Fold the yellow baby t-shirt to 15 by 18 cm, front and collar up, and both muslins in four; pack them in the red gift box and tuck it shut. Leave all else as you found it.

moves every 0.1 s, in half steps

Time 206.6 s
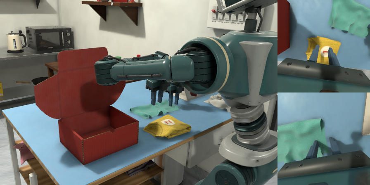C520 R558643600500600500577500564037e630570591 L527613530498599516577491563030e478559465

R496504495
hold
R502506501
hold
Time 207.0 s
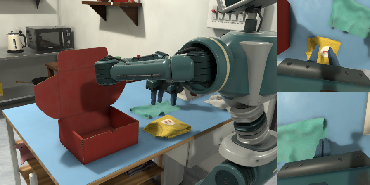C520 R557643600500600500577500564002e629570591 L527613530498599516577491563030e478559465

hold
hold
hold
R503494502498500503500
R505490503496500507500
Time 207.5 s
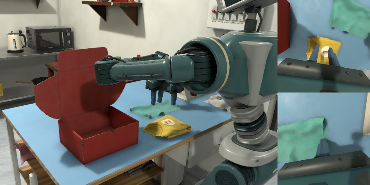C520 R557642600499600500577501564000e630570591 L527613530498599516577491563030e478559465

R503492502
hold
hold
hold
R501498503498502503540
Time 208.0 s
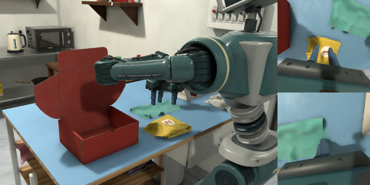C520 R558641600497600498577503564000e632569592 L527613530498599516577491563030e478559465

R504498505495502504540
R505498503495500504538
R503498502497500505500
R502498504498500503500
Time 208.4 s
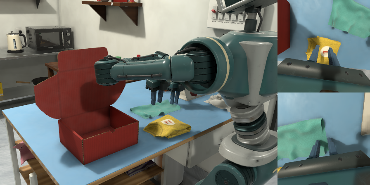C520 R559641601494600495577508563030e634569592 L527613530498599516577491563030e478559465

hold
R500500500
hold
hold
R500502500
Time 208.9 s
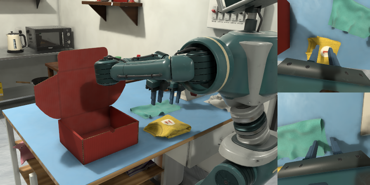C520 R559641601493600495577509563041e634569592 L527613530498599516577491563030e478559465

R498508499
R498516499
R500516500
R500512500
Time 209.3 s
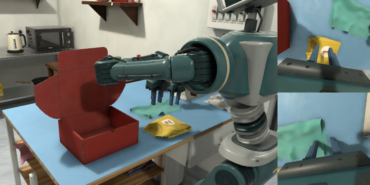C520 R558642601493600495577509563041e634570592 L527613530498599516577491563030e478559465

R500512500
hold
hold
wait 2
R501512498500500500500
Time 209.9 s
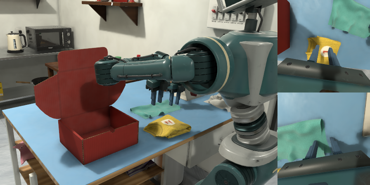C520 R558643601494600495577508563041e633570592 L527613530498599516577491563030e478559465

R501512498503500495500
R501512498503500495500
R501510498
hold
